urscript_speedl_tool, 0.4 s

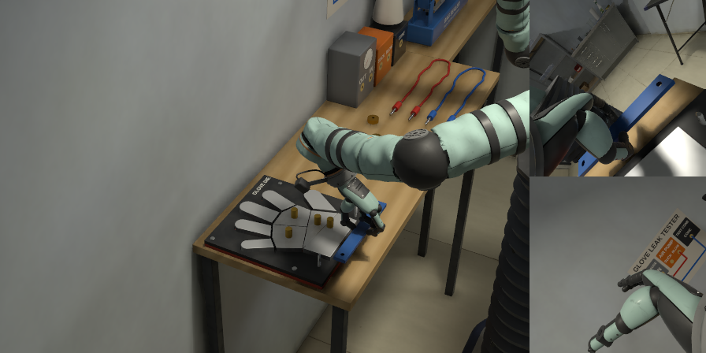R 293 614 1603, -90 -17 -41, -42 5 91, 81, tips 13 -10 103, 18 89 104, 3 89 105. L 167 1040 1192, 1 100 0, -87 1 49, 11, tips 15 -23 90, 15 -55 92, 6 -38 54. Base. Camera 1096, -1 60 80, 100 2 0

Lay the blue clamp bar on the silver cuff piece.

speedl(in_tool([0.000, 0.001, 0.000, 0.00, 0.00, 0.00]), a=5) # right
rq_move(0) # right
set_thumb([0.000, 0.000, 0.000]) # right
set_index([0.000, 0.000, 0.000]) # right
set_middle([0.000, 0.000, 0.000]) # right
speedl(in_tool([0.000, 0.104, 0.010, 0.00, 0.00, 0.00]), a=5) # left
rq_move(255) # left
set_thumb([0.000, 0.000, 0.000]) # left
set_index([0.000, 0.000, 0.000]) # left
set_middle([0.000, 0.000, 0.000]) # left
set_base([0.000, 0.000, 0.000])
